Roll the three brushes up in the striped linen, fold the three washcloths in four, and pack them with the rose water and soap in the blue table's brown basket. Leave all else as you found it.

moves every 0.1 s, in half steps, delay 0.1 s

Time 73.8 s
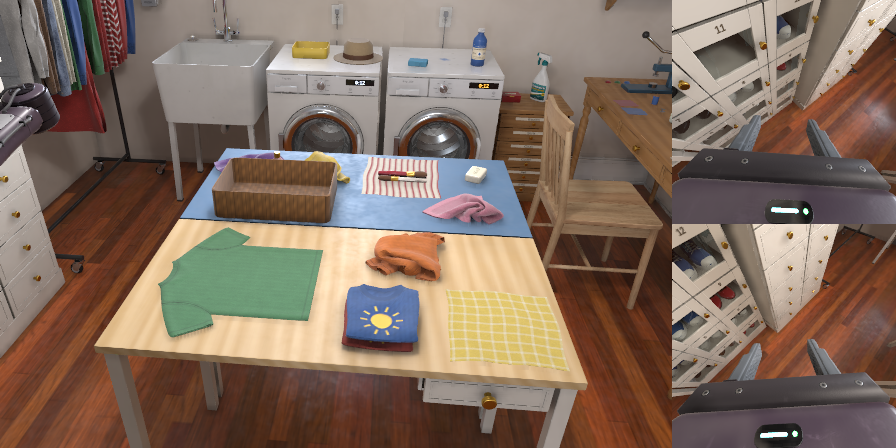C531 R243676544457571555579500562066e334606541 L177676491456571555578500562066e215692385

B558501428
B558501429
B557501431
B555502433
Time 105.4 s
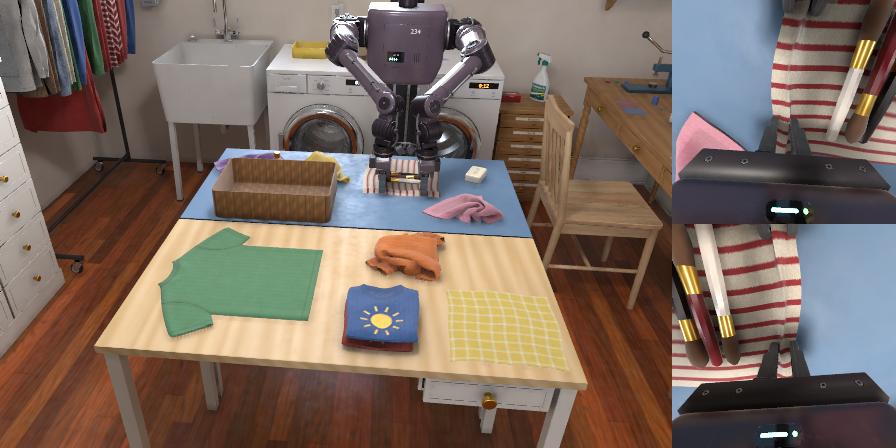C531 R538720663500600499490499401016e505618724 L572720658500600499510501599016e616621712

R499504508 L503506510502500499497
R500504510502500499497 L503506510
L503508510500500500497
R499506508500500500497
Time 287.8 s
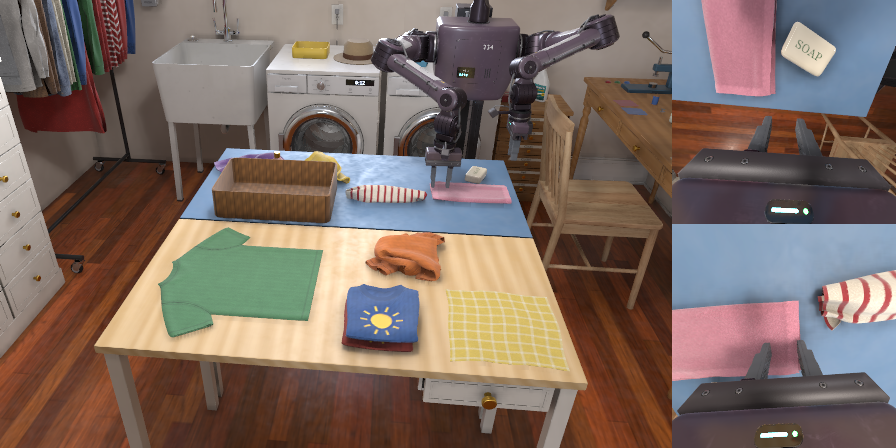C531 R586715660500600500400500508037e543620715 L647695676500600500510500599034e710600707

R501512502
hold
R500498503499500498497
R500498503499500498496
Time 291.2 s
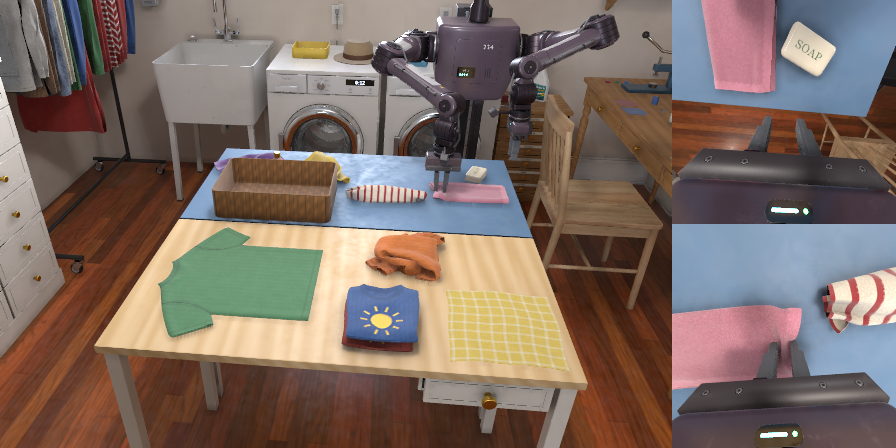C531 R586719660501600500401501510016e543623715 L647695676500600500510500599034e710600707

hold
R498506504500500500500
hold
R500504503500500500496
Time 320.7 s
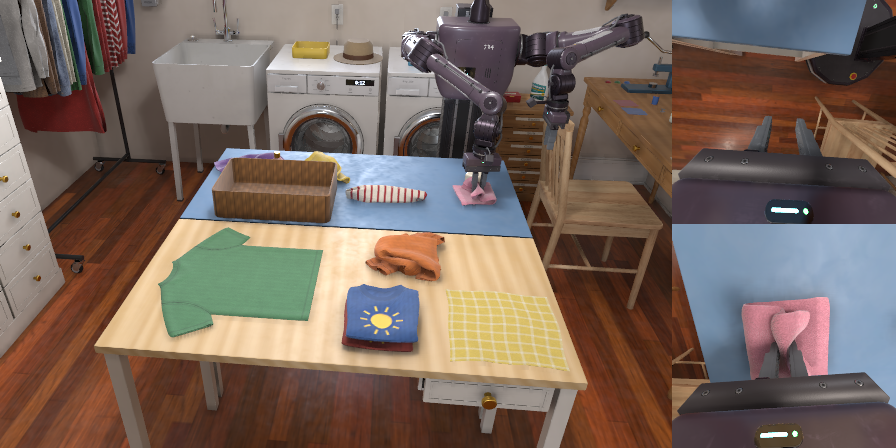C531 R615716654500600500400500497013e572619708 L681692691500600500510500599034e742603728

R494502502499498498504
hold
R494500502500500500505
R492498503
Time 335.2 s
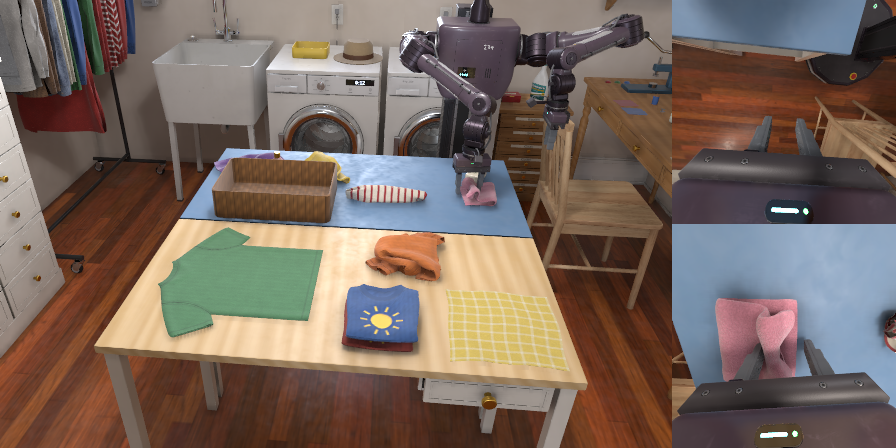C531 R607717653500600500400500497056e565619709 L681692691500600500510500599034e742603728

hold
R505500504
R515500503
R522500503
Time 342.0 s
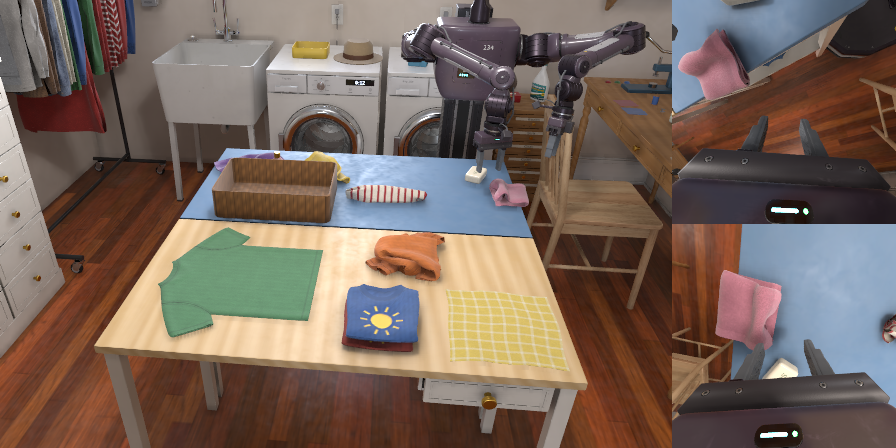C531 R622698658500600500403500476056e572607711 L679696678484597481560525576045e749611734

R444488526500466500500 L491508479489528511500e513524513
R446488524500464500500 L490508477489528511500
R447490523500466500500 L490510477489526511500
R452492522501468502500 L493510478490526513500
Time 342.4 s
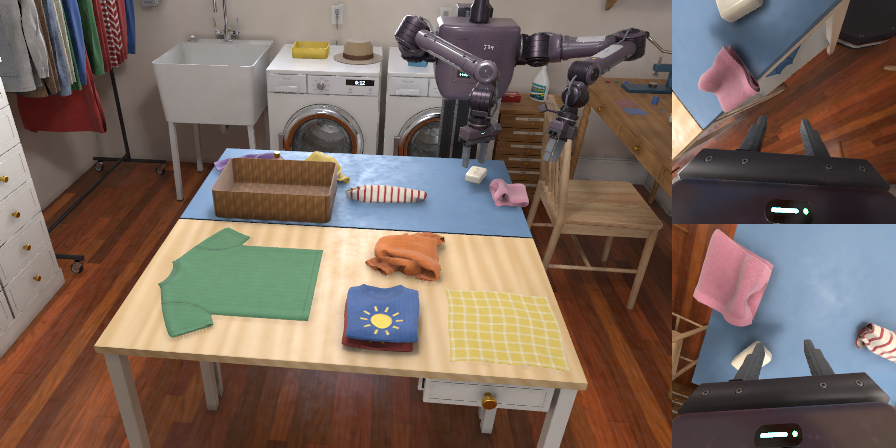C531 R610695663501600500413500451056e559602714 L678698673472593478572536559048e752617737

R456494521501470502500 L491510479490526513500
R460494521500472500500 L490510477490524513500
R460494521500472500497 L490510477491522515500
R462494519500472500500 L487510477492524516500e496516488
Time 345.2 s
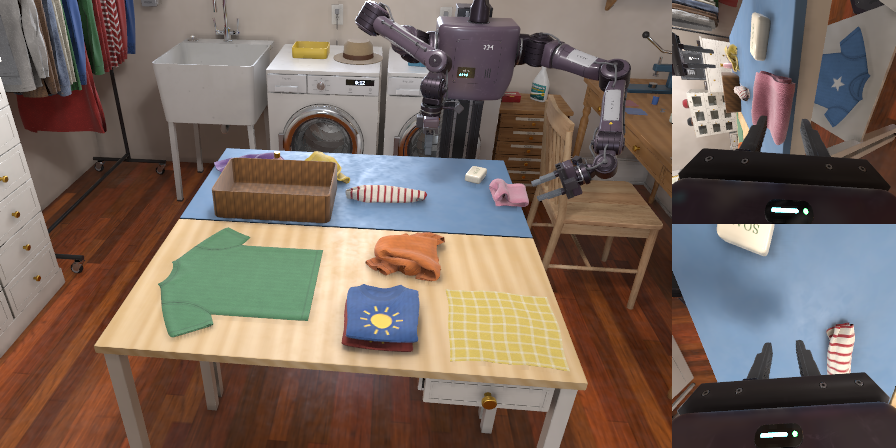C531 R577692680500600500489500401033e530595733 L661713649413547512546588493048e733637714

hold
L492500503
L485504504
L481506505
L478508504502500499500
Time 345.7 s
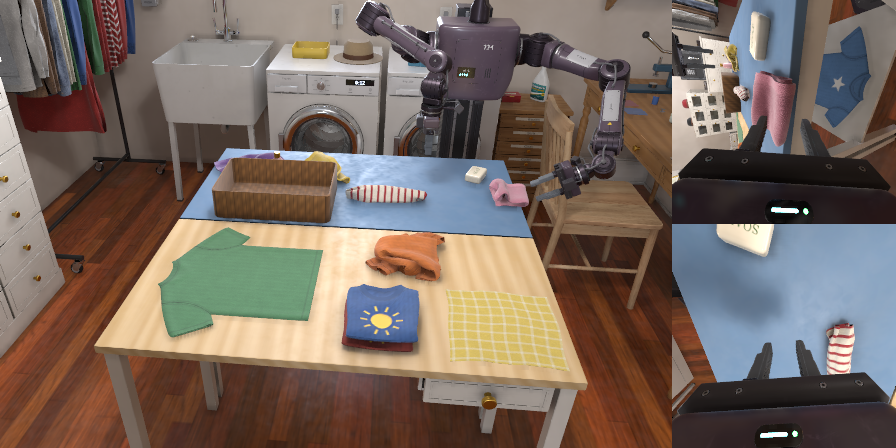C531 R577692680500600500490500401033e530595733 L659714649413547512546588493048e733637713

L474510505502502499500
L472512506
L474512505
L476510506
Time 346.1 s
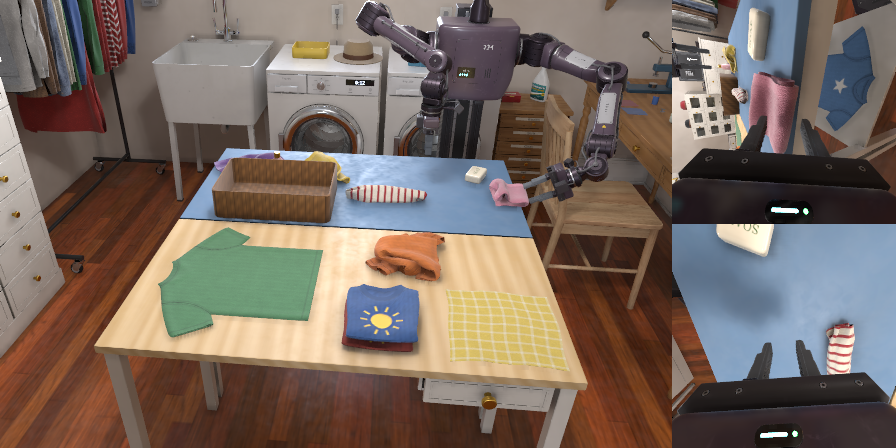C531 R577692680500600500489500401033e530595733 L654716650413547513547588493048e731639712

L481506505
L485506504
hold
hold
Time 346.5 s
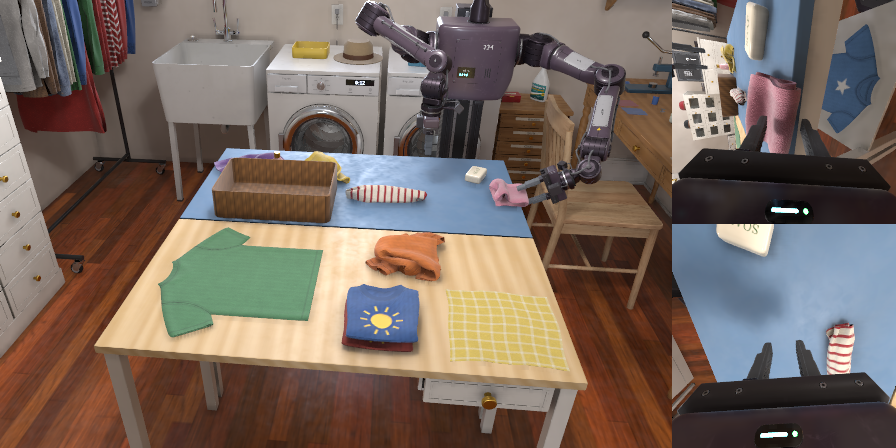C531 R577692680500600500489500401033e530595733 L650718650413547513547588493048e729641711

hold
L500498503
L500498503500502500496
hold
L498498501500500500500
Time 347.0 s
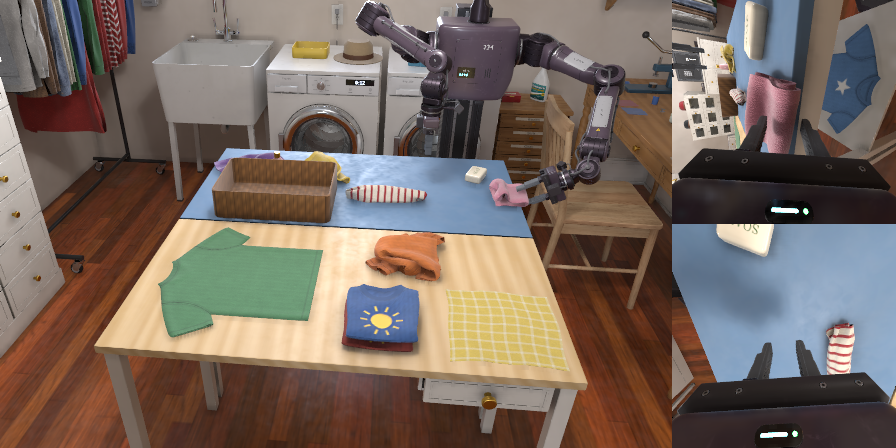C531 R577692680500600500489500401033e530595733 L650719650413547514547588493048e729641710

hold
hold
L500498503500500500496
hold
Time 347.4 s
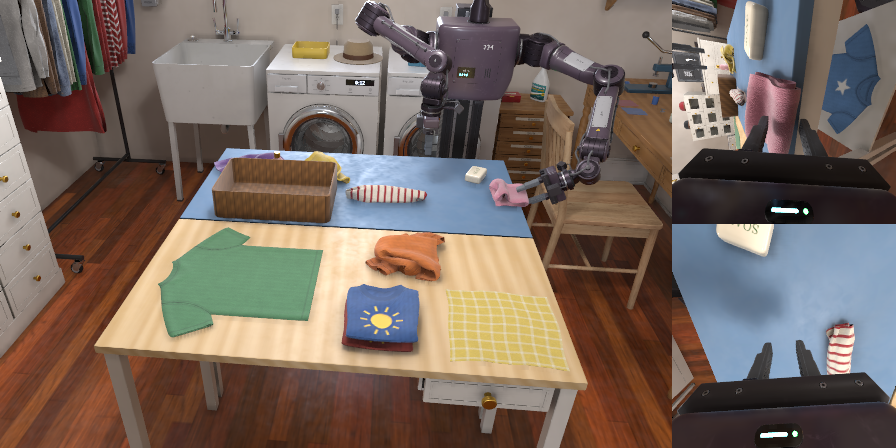C531 R577692680500600500489500401033e530595733 L650719650413547514547588493044e728641710

L500498503500500500496
hold
L500498503500500500496
hold
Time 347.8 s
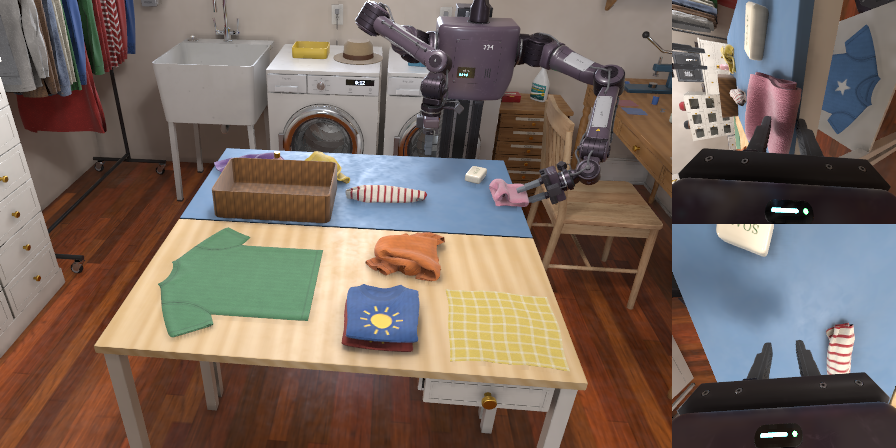C531 R577692680500600500489500401033e530595733 L650719650413547514547588493036e728641710

L500498503500500500496
hold
L498498501500500500496
hold
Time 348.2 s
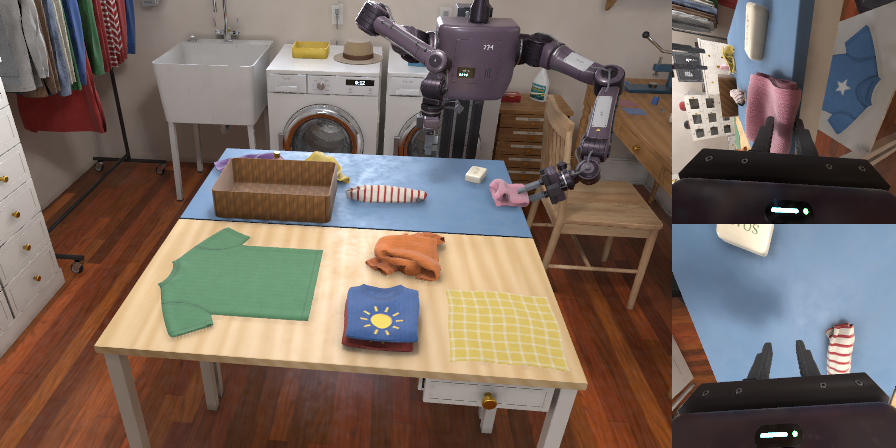C531 R577692680500600500489500401033e530595733 L650719650413547514546588493028e729641710

L500498503500500500496
hold
L500498503500500500496
hold
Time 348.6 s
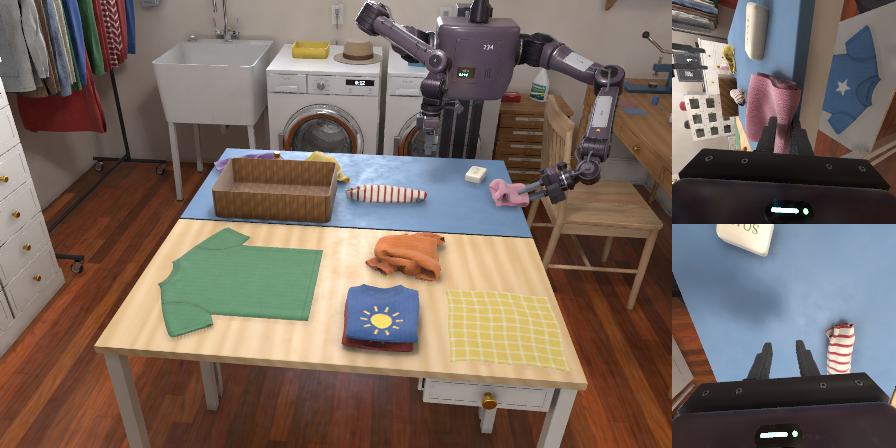C531 R577692680500600500489500401033e530595733 L649718650413547514546588493020e728641710

L500500503499500498496
hold
L500498503500500500496
hold
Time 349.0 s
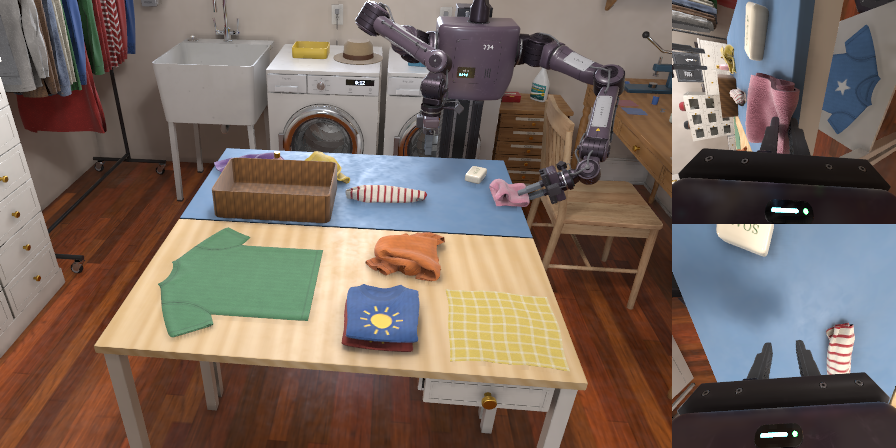C531 R577692680500600500489500401033e530595733 L649718650413547514547588493013e728641710

L501500502500500500497
hold
hold
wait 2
L498486501498500491500
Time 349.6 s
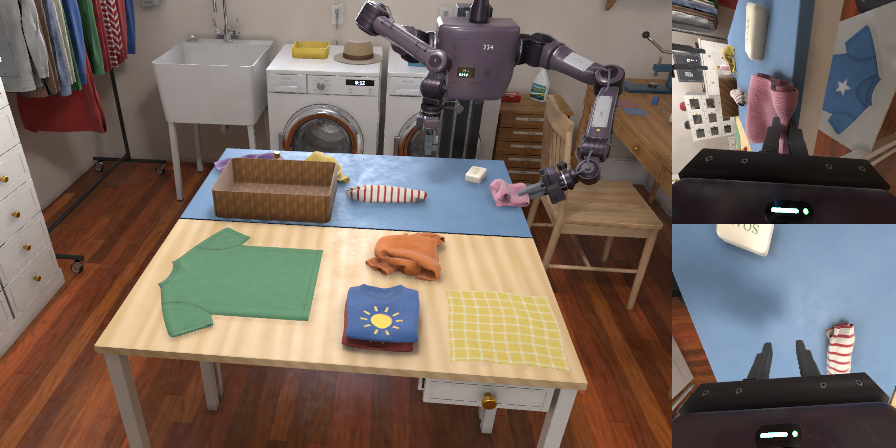C531 R577692680500600500489500401033e530595733 L649718650413547514546588493010e728641710

L497470502496500485500
L497462502495500481497
L494462502496500478500
L490460503496500475500
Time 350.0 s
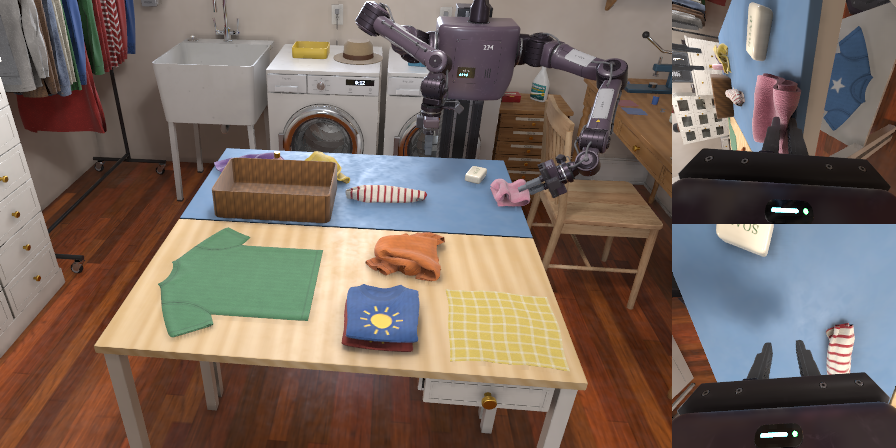C531 R577692680500600500490500401033e530595733 L649714650418555513554583491010e730634710

L487458503495500471500
L484456502494498466500
L481456505496498465500
L478456507495498464500
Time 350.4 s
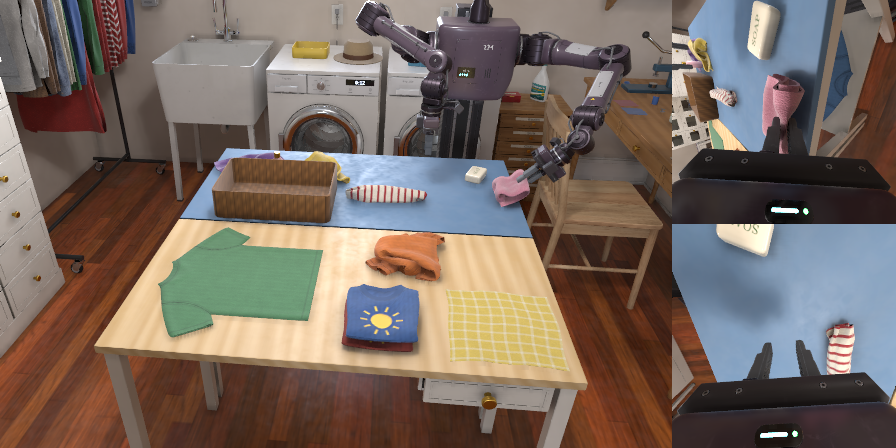C531 R577692680500600500489500401033e530595733 L647705650431572510571570489009e728622710

L476458506496498462500e445438482
L475460504496498462500e431438480
L472462504495500464500
L474466505496498465500
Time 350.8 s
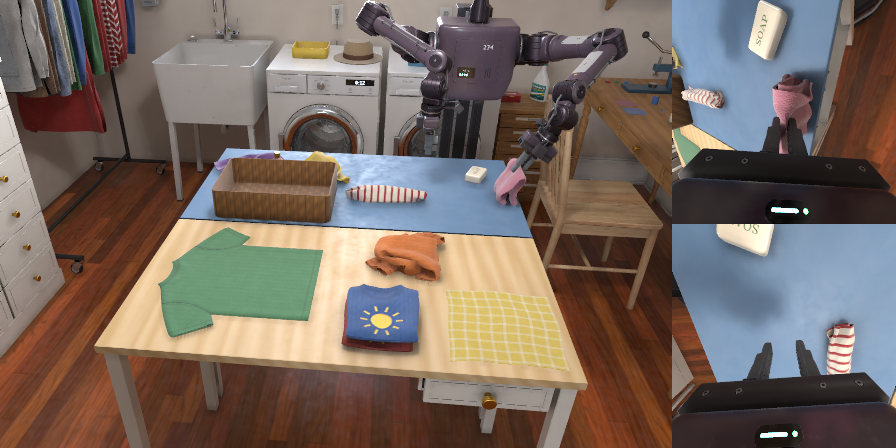C531 R577692680500600500489500401033e530595733 L641696651453588506587547488009e718609707

L474468505496498468500
L471470505497498470500
L471474505496498472500
L474478505498498474500
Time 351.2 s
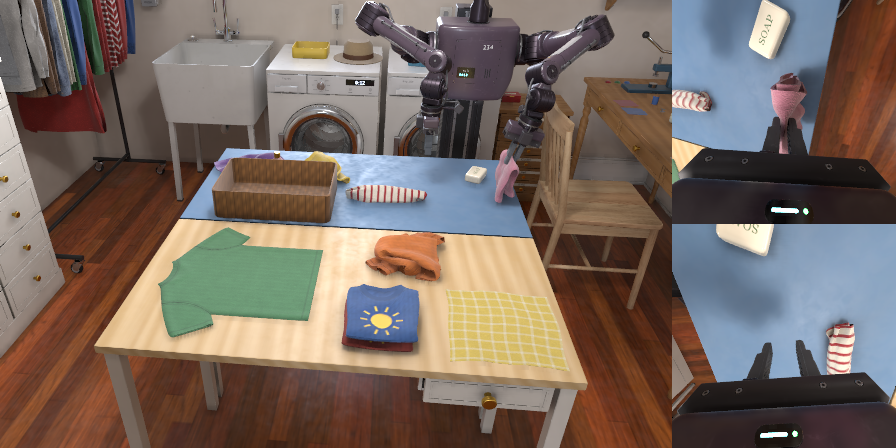C531 R576692680500600500489500401033e530595733 L635689652476597503596524489009e703599705

L476480506497498477500
L485486504499498486500
L497494502
hold
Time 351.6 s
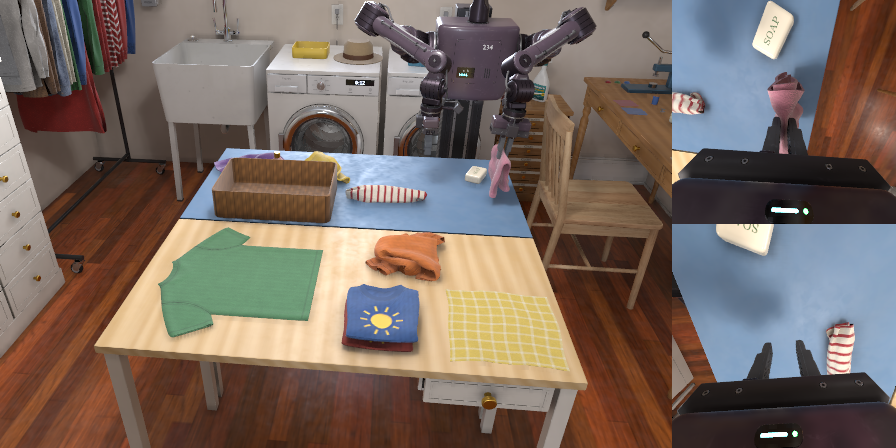C531 R576692680500600500489500401033e530595733 L630686652491600501599509489009e689595705

hold
R501498502
hold
L504500502
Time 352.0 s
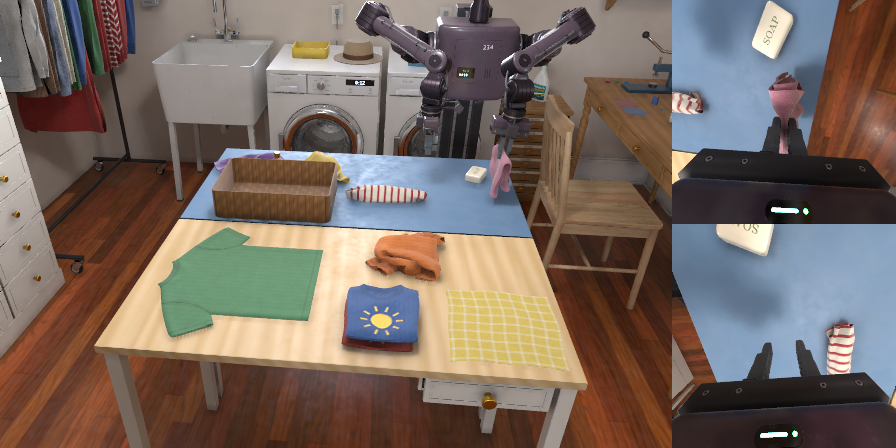C531 R576692680500600500490500401033e530595733 L630685652491600501599509490009e688595705

hold
hold
hold
hold
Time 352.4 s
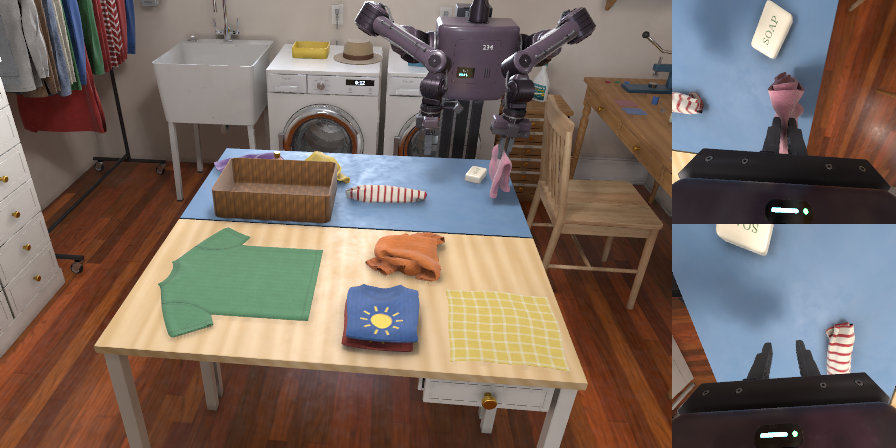C531 R576692680500600500489500401033e530595733 L630686652491600501599509490009e689595705

hold
hold
hold
hold
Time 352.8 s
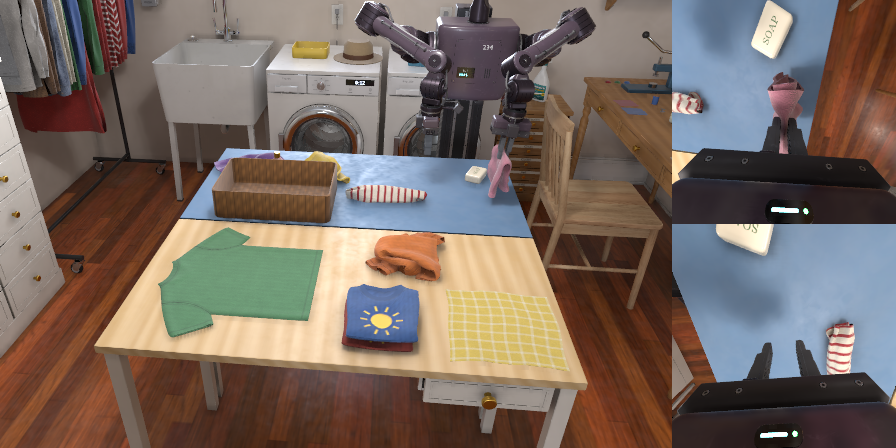C531 R576692680500600500489500401033e530595733 L630686652491600501599509490009e689595705

hold
hold
hold
hold
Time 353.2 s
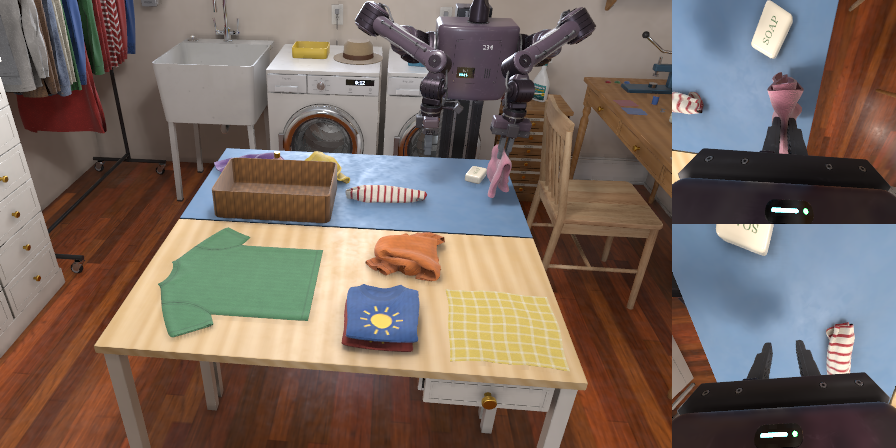C531 R576692680500600500489500401033e530595733 L630686652491600501599509490009e689595705

hold
hold
hold
hold
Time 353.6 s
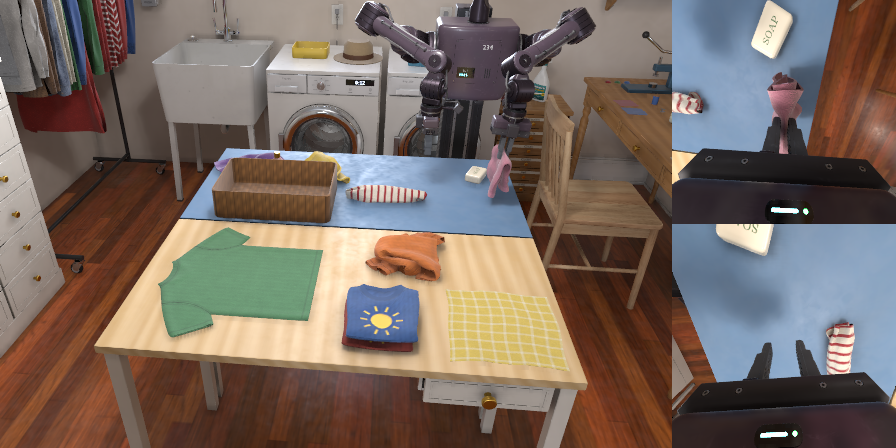C531 R576692680500600500489500401033e530595733 L630686652491600501599509490009e689595705

hold
hold
hold
hold
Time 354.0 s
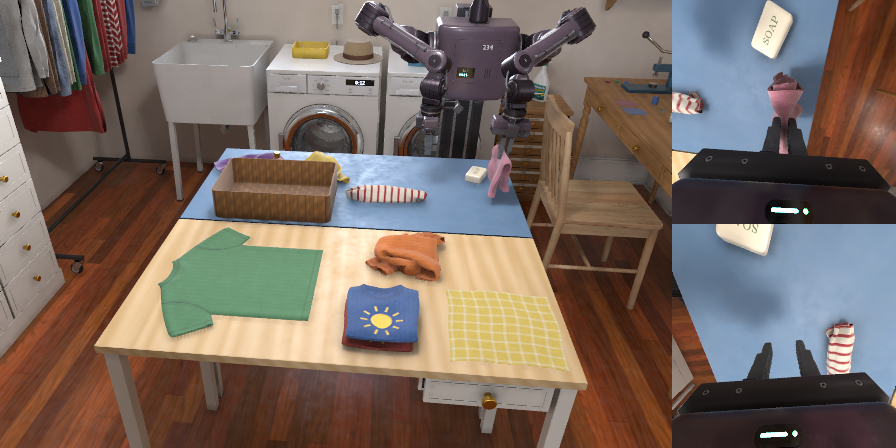C531 R576692680500600500489500401033e530595733 L630686652491600501599509490009e689595705

hold
hold
hold
hold
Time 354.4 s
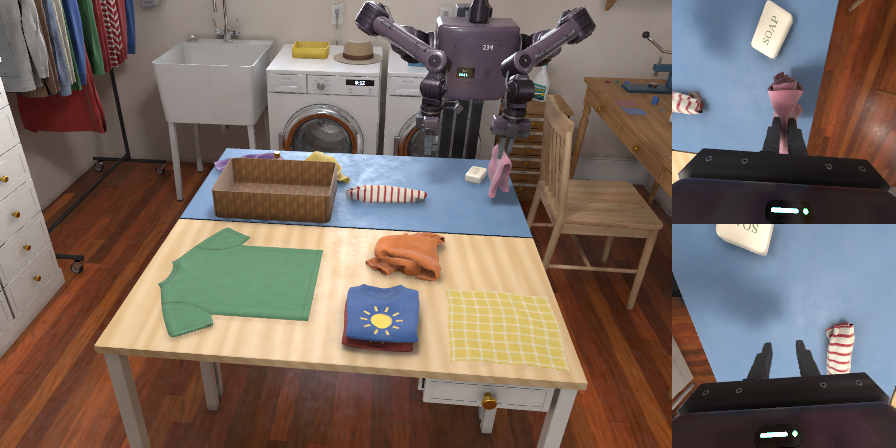C531 R576692680500600500489500401033e530595733 L630686652491600501599509490009e689595705

hold
hold
hold
hold
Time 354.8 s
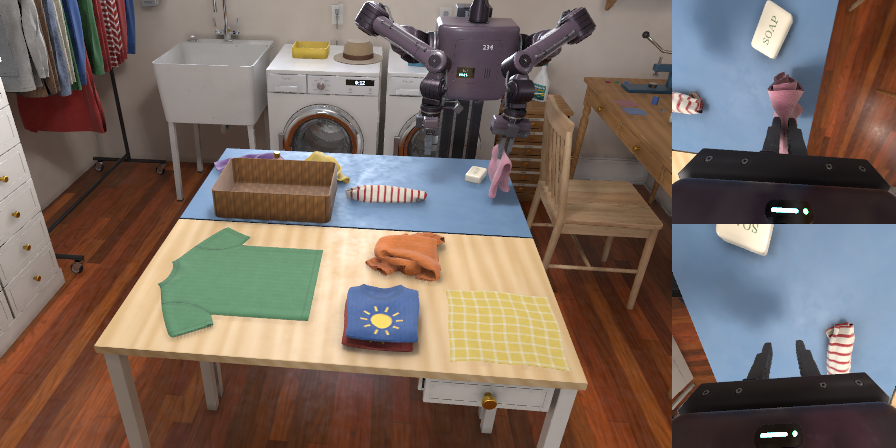C531 R576692680500600500489500401033e530595733 L630686652491600501599509490009e689595705

hold
hold
hold
L484500505501500512500
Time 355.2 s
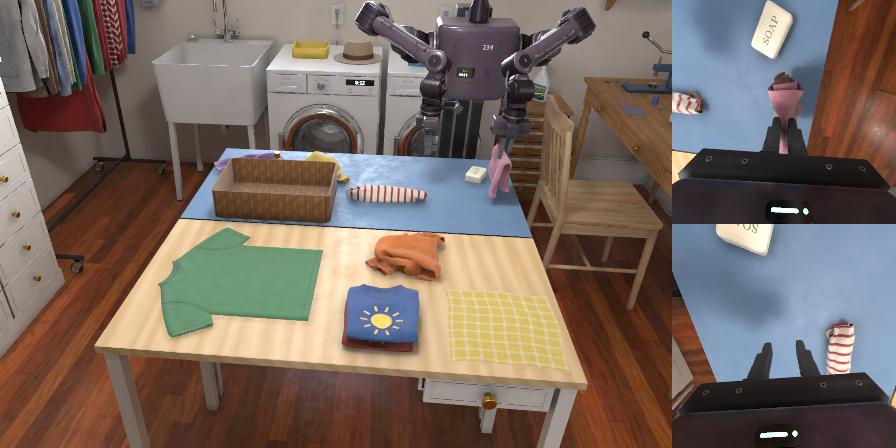C531 R576692680500600500489500401033e530595733 L630686652491600501599509490009e689595705

L463500508503500523500
L461502508501500527500
L465504507502500529500
L469502506504500528500
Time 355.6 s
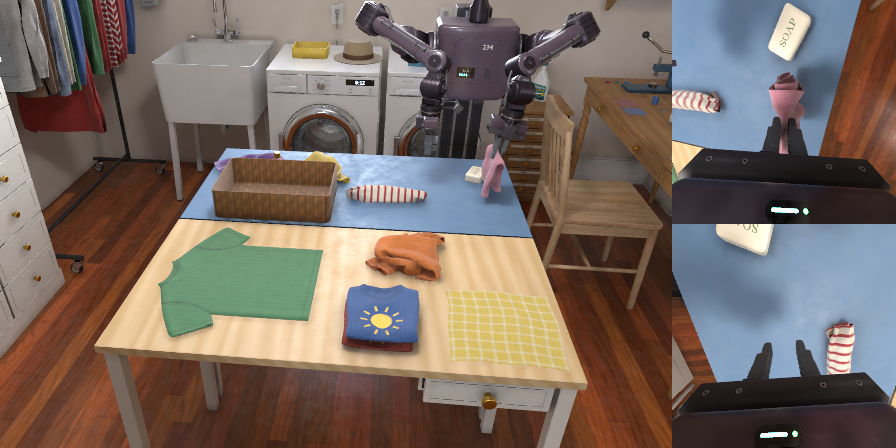C531 R576692680500600500489500401033e530595733 L624686653478597502597522490009e694598704

L472504504502500526500
L475506504501500527500
L482506506502500526500
L488506504502500526500
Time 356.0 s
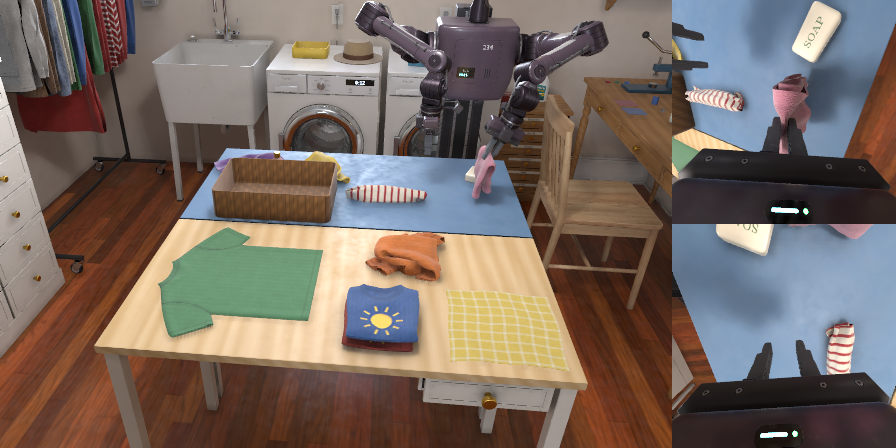C531 R576692680500600500489500401033e530595733 L618687654459591504590541490009e702605702

L494510502502500526500
L502516503501500524500
L507520502503500523500
L511524501503500523500
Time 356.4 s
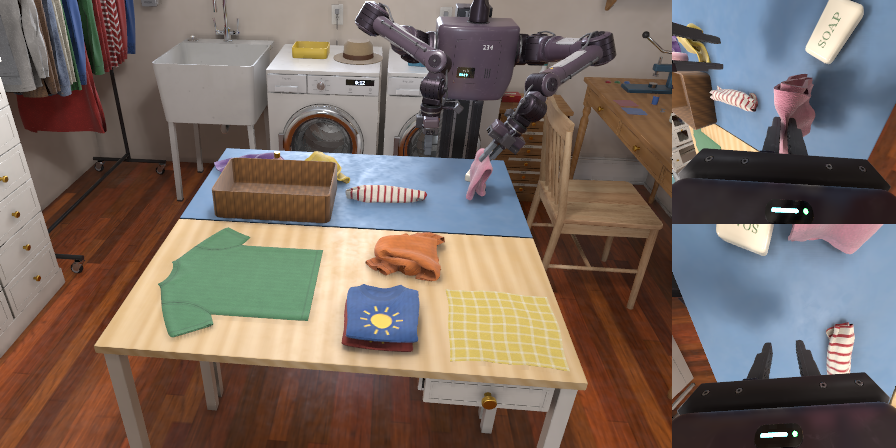C531 R576692680500600500489500401033e530595733 L616690654443582506581557491009e711613702

L517530502502500522500e533536507
L521532501500500520500
L523530500502500519500
L523528500503500518500
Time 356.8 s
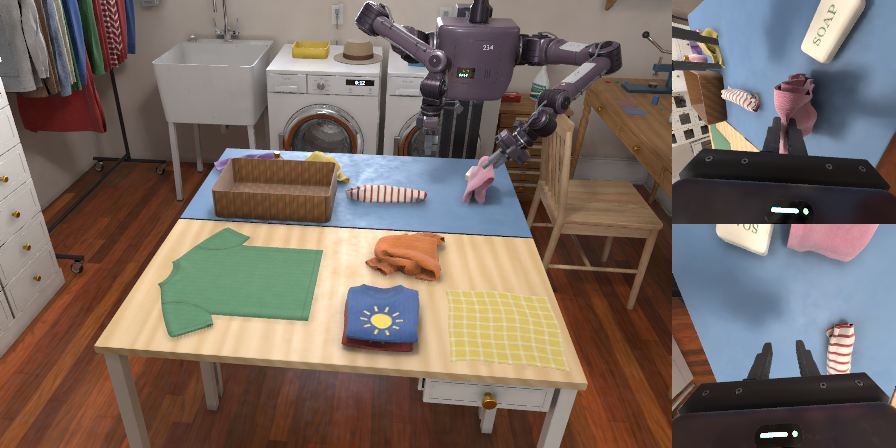C531 R576692680500600500489500401033e530595733 L619696654431572507571570492009e718620704

L520526500502500516500
L520526500500500513500
L523526500500500513500
L526524500501500512500
